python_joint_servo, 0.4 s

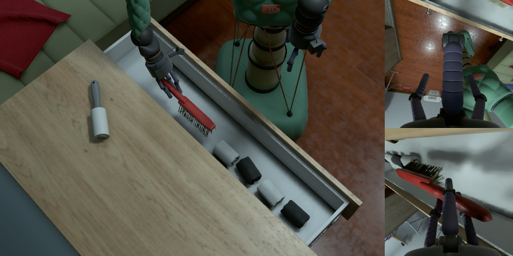R joints 51 33 41 81 61 26 -97, 422 -382 115, 40 41 -82, -14 -86 -50, 32. L joints -25 29 8 97 -22 56 39, 496 2 464, 0 0 -100, 0 -100 0, 102. Torso joints 354. Camera 1387 -251 1833, -43 -3 -90, -3 100 -2
right.servo_j([0.898, 0.581, 0.723, 1.420, 1.056, 0.453, -1.695])
right.gripper.move(0.032)
left.servo_j([-0.437, 0.514, 0.137, 1.693, -0.382, 0.985, 0.680])
left.gripper.move(0.102)
torso.move(0.354)

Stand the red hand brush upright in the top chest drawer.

right.servo_j([0.932, 0.758, 0.754, 1.236, 1.101, 0.454, -1.777])
right.gripper.move(0.013)
left.servo_j([-0.437, 0.512, 0.137, 1.695, -0.383, 0.985, 0.681])
